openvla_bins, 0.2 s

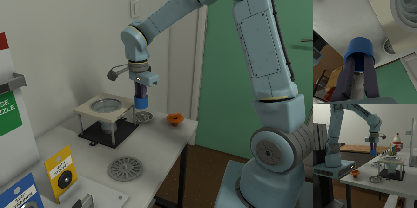R -59 -33 799, 0 90 44, -70 -32 64, 17. Camera 508, 0 -89 -45

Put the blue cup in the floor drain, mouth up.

96 118 136 128 128 128 71
